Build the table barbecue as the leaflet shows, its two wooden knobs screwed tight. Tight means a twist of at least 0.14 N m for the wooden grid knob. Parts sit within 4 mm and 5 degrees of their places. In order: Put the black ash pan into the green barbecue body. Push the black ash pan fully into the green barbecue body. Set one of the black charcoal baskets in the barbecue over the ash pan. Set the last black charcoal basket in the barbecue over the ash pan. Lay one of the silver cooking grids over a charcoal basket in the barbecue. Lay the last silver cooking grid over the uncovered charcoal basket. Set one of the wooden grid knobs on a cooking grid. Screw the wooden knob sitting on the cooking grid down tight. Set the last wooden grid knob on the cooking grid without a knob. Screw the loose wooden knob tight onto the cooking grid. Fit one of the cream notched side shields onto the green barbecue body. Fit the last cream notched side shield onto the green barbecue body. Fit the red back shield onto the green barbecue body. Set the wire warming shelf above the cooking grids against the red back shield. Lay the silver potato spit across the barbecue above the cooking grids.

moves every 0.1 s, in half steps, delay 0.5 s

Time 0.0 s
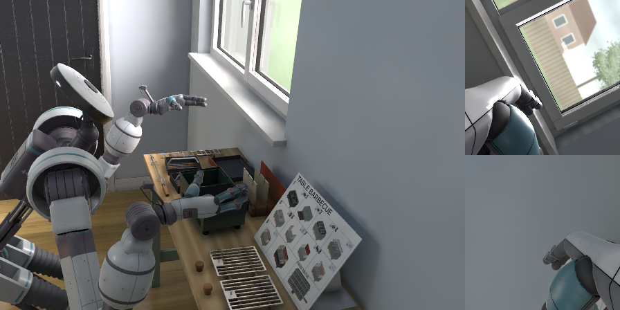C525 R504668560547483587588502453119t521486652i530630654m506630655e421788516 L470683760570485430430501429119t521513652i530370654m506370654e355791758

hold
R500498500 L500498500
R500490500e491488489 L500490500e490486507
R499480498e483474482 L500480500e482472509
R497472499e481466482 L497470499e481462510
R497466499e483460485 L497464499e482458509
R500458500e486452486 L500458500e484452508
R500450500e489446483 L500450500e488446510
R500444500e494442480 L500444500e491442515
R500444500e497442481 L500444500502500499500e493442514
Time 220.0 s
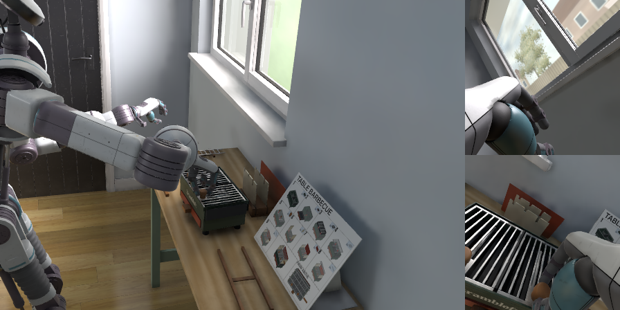C525 R490724644500600501596500527010t520537653i523579654m509555579e466639524 L430719808539569561464572441025t522464653i530420655m506419655e294729719

R500500500500528500500
R500500500498528501500
R500500500498528501500
R499500498498528501500
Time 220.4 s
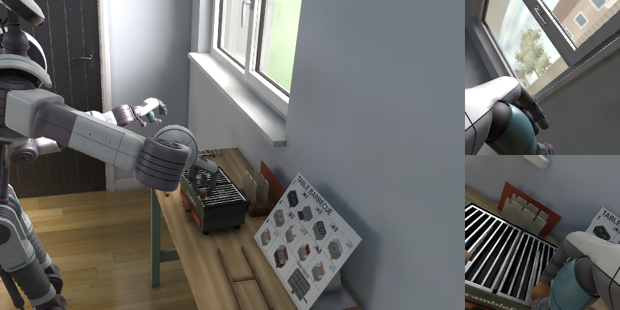C525 R490724644500600501597500523011t520537653i523579654m509556579e466639525 L430719808539569561464572441025t522464653i530420655m506419655e294729719

R499500498500528500500
R499500498500528500500t509526492
R499500498498524501500e509504528
R499500498498514501500
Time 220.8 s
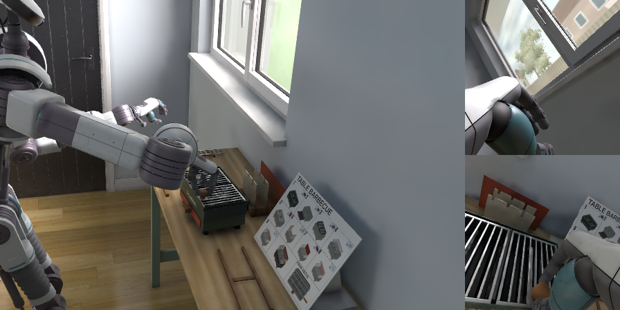C525 R490724644500600501600500502011t519537653i523579654m509556579e468641530 L430719808539569561464572441025t522464653i530420655m506419655e294729719

hold
hold
hold
Rt506516496i502485496
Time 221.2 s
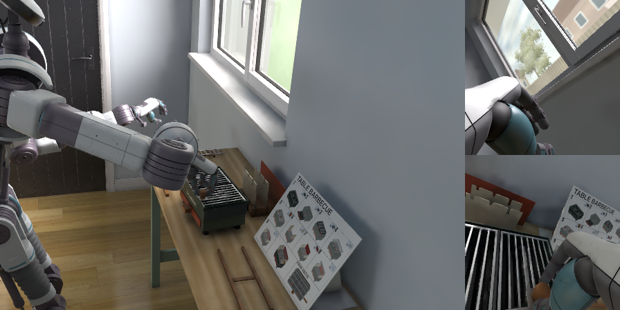C525 R490724644500600502599500483011t518537653i523579654m509556579e469643534 L430719808539569561464572441025t522464653i530420655m506419655e294729719

Rt501503499i500497499
R498500501500502500500t500499500i500501500
hold
Rt500499500
R500500500i500500499
Rt500496500i499503500
Rt502492500i499508500m500499506
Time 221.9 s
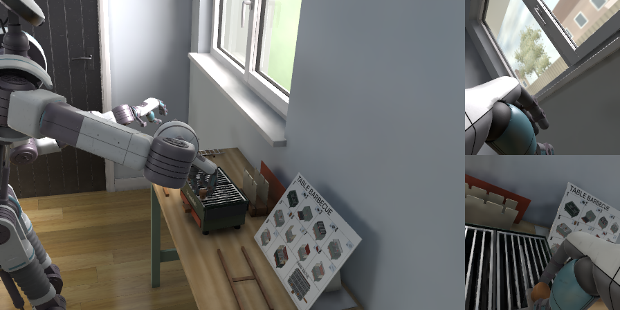C525 R490724643500600501598500480011t517536653i523580654m509556579e470643536 L430719808539569561464572441025t522464653i530420655m506419655e294729719

Rt503493500i499509500m500498509
Rt503496500i499504500m500498509
Rm499500507
Rt501500500m499501505
Ri500499500m500500503
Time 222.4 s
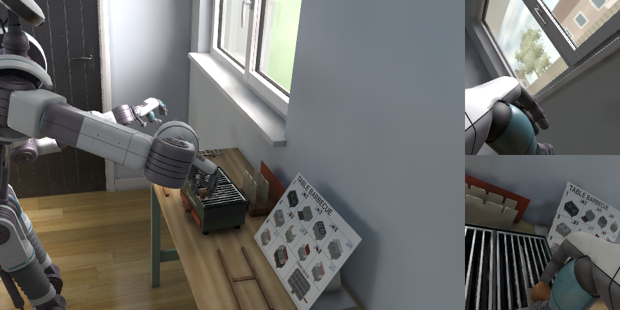C525 R490724644500600501598500479017t517533653i523584654m509556579e470643537 L430719808539569561464572441025t522464653i530420655m506419655e294729719

Rm500500502
hold
hold
R500470500 L519500478499502503500t500497500i500502500m500503500
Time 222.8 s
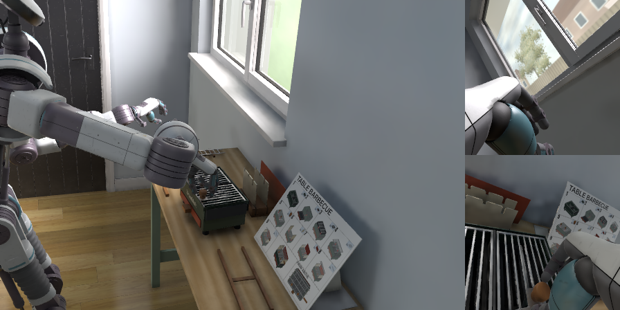C525 R490724644500600501598500479024t520527653i522590654m509554589e470643537 L430719808539569561464572441025t522464653i530420655m506419655e294729719

R502442496 L540500452502502506500t500498500i500501500m500501500
R516432473499500496500 L559498430502504511500t501490498i500506499m500503499e543510489
R527450444496500491500 L570500418502506513500t500498500i500502500m500503500e549510494
R540472419497500485500e477472429 L576498412503508515500t500496499i500503499m500502499e554508495
R546498403495500482500e469486420 L576502409502508518500t500490497i500506498m500504499e559510492
R550508398495500477500e462492417 L576498412502508518500t499501500i500499500m499500500e565508493
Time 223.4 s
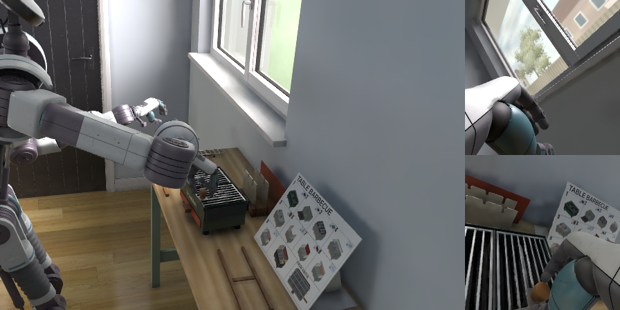C525 R490723644500600501598500479024t521527653i522589655m508554593e470643536 L431720807539569560463572442023t522464653i530420655m506420655e295729719

R550512398495502474500e460498421 L576500412502508518500t500497499i500502500m500501500e568506491
R548514399494500473500e458500425 L576502412503510519500t499507502i500497502m500499501e570504490
R549510400493500471500e454500427 L576498412503510519500e574502489
R549512400495500470500e455502432 L576498412503510522500e578500487
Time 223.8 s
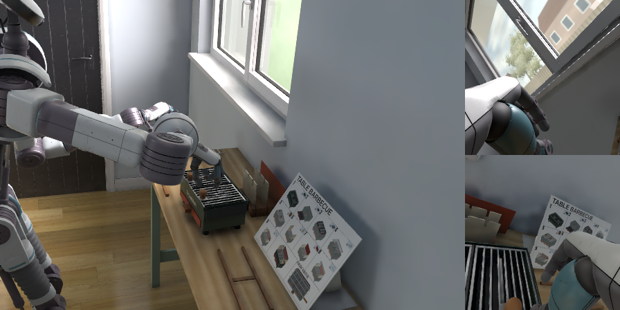C525 R495712634506600500598494479024t521527653i522589655m508554593e467636527 L444720791535571560454570444015t522459653i530424654m506423654e305731716

R548514399495500470500e453504435 L576500409503510522500e583498484
R550514398495500470500e453504440 L578500411503510522500e583494481
R550512398493500468500e454504444 L576500412503510522500
R548514399495500470500e455504450 L576500412503512522500
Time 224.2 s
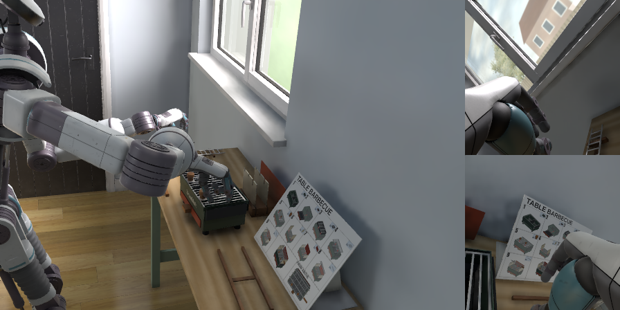C525 R506713613523597496595476480024t521527653i522589655m508554593e459635510 L460720772530574560442564449010t522455652i530426654m506425654e319733714

R548516399494500473500e459504455 L578502411502512521500e585480494
R549512400495500474500e462502460 L578498411502510521500e588466514
R549512403496500476500e466500467 L576498412503510522500e593454528
R544512414496500479500 L576500412503510522500e595448528
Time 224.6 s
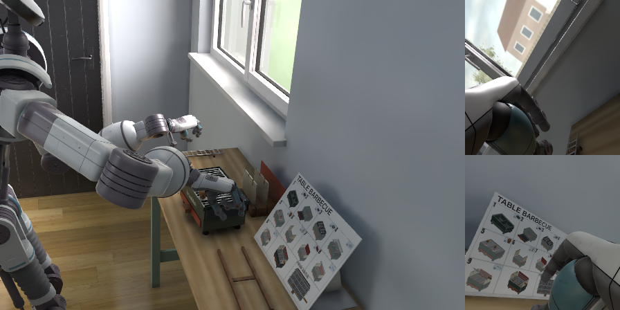C525 R517715591543590492588456481024t521527653i522589655m508554593e449636496 L475719754522576561430556456015t521460653i530424655m506424654e336732711

R538510427496500483500 L578500411502510521500e599436530
R529508442498500489500 L578502411502510521500e600438513
R522502457499500491500 L577498413500510519500e595448480
R510504475 L576504412500510519500
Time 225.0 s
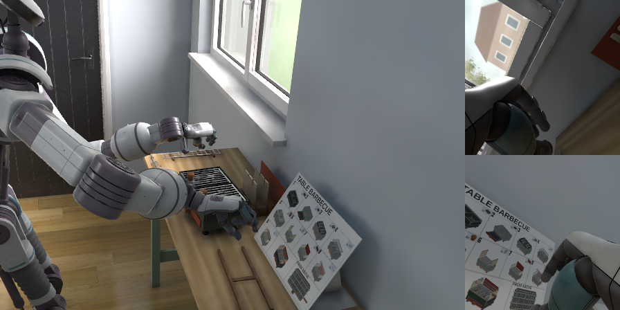C525 R528717570560579488577439483024t521527653i522589655m508554593e440636487 L491719735515578561419545463016t521460653i530424655m506424654e354728709

R505500489 L576498409499510517500
L575496410501510516500
L571500415500508514500
L565500424500506512500e568452448
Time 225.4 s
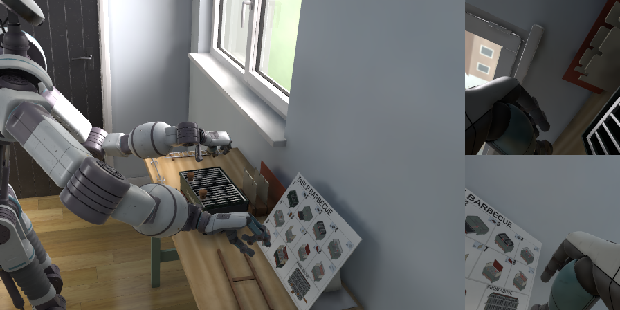C525 R537719555569571486569430485024t521527653i522589655m508554593e436636482 L506719716507577564411533470016t521460653i530424655m506424654e375716714

L557500434501506509500e563442473
L544500450502506506500e552442492
L532498462499504503500e539452498
L517500479498502501500e522474500
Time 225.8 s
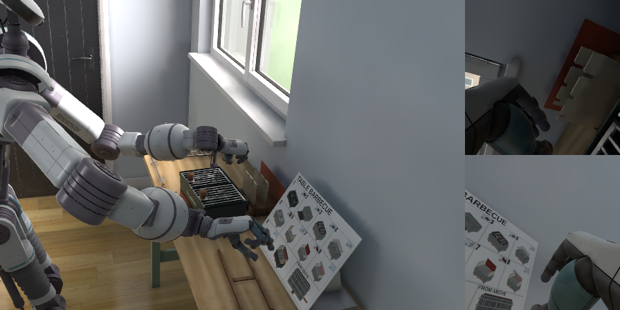C525 R538719551570570486568428485024t521527653i522589655m508554593e435636481 L520719700501577564406522475016t521460653i530424655m506424654e393707701

hold
hold
hold
L506516501498502501500e504490507
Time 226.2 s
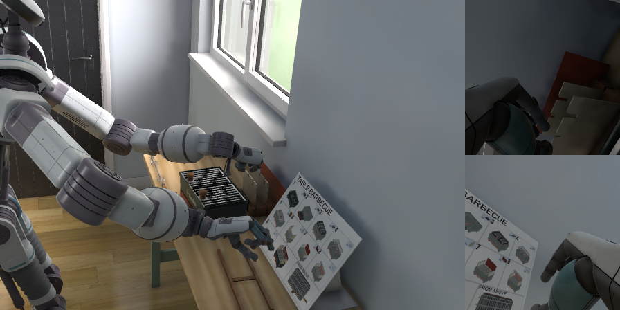C525 R538719551570570486568428485024t521527653i522589655m508554593e435636481 L533719684497575566403514480016t521460653i530424655m506424654e406696693

L510534501499502503500e509482511
L508544502e510480515
L503546501e505486516
L501540502e504490514
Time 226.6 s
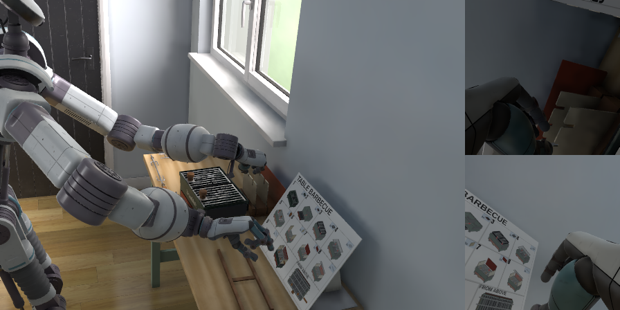C525 R538719551570570486568428485024t521527653i522589655m508554593e435636481 L535719681497575566403513480016t521460653i530424655m506424654e409693693

L498528501e504494509
L498514501
L500504500
hold
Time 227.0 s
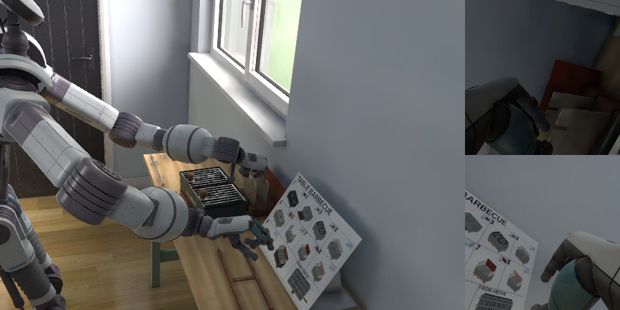C525 R538719551570570486568428485024t521527653i522589655m508554593e435636481 L537725681497575566403512481016t521460653i530424655m506424654e411690694

hold
Lt500499500i500503500m500502500
Lt500495500i500506500m500505500
Li500506500m500505500
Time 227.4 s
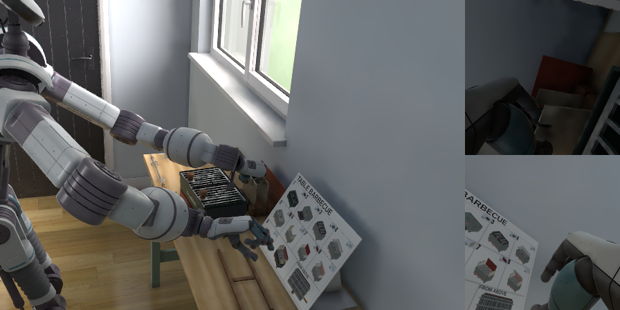C525 R538719551570570486568428485024t521527653i522589655m508554593e435636481 L537731681497575566403512481016t521460653i530424655m506424654e411688697

Lt500496500i500507499m500505500
Lt500496500i500507499m500505500
Lt500496500i500505500m500505500
Lt501500500i500501500m500500499
Lt501492497i499505497m500501498
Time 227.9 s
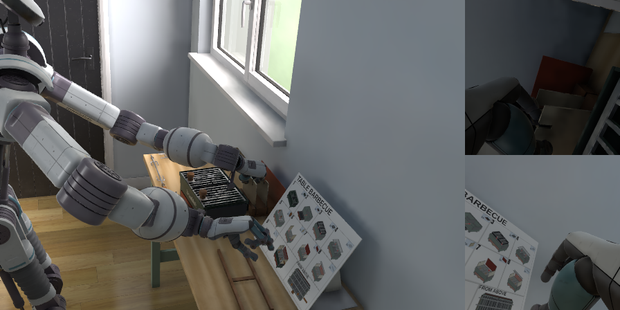C525 R538719551570570486568428485024t521527653i522589655m508554593e435636481 L537731681497575566403512481012t521458653i530427655m506426655e411688696

Lt502482493i499511494m500504497
Lt503477491i499515493m501506497
hold
Lm501506498
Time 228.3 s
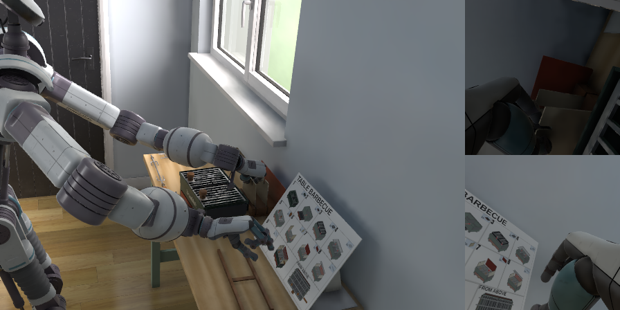C525 R538719551570570486568428485024t521527653i522589655m508554593e435636481 L537731681497575566403512481002t521454653i530433655m506432655e411688696

L500496500i500515494
L500486500
L500472500t502480492m500506497
L500460500
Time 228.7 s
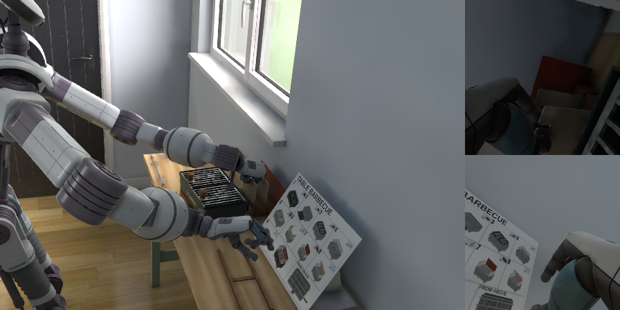C525 R538719551570570486568428485024t521527653i522589655m508554593e435636481 L537731681497575566403512481000t521451652i529434654m506433653e411689696

L499454498
L501454497
L501460497
L500476500
L500490500
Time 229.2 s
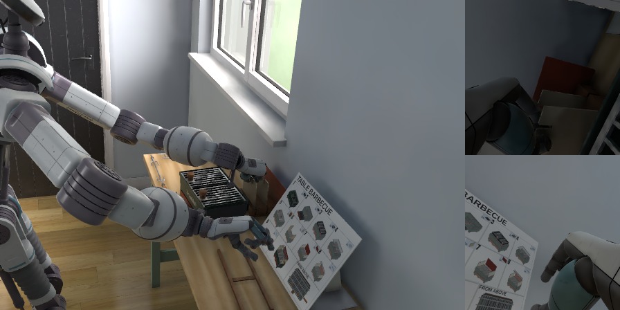C525 R538719551570570486568428485024t521527653i522589655m508554593e435636481 L537729681497575566403512481000t522452652i530434654m507434653e412688697

hold
hold
L503474486500512500500
L503446472501524502500e500486529
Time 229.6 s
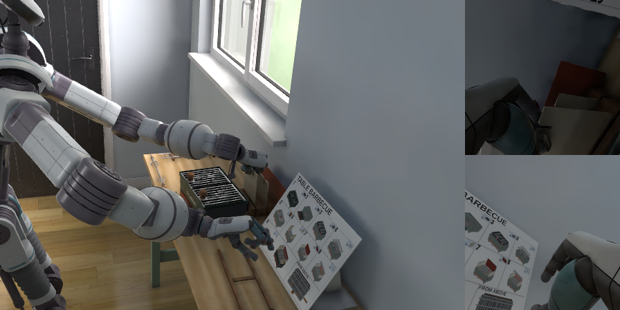C525 R538719551570570486568428485024t521527653i522589655m508554593e435636481 L537720681497575566402512481000t522452652i530434654m506434653e413686698

L500420457501540502500e495480547
L494414447501552502500e490482557
L483414437501560502500e483486564
L471420435501564502500e477486568
